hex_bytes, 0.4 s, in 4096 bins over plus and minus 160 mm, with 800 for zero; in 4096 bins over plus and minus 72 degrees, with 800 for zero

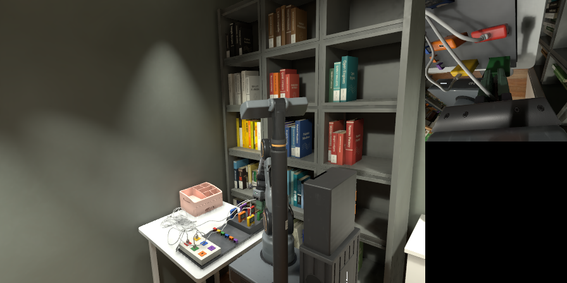R 235 637 1296, -12 99 -12, 74 17 65, 10. Base. Camera 762, -1 18 98, 100 6 0

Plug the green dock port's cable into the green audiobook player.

84A83F7F27DD803800FDA800800800
